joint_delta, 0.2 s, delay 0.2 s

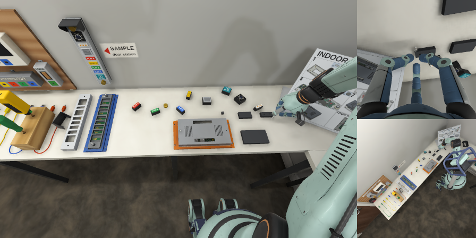R joints 33 32 102 26 31 -107, 452 -268 62, 21 3 -98, 59 79 16, 15, tips 0 -15 147, 13 8 146, -13 8 146. Torso joints 249. Base. Camera 42 209 682, 52 -1 -85, -1 -100 0

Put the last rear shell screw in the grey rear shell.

R521494544705458144501i500500500m500500500 B500500500
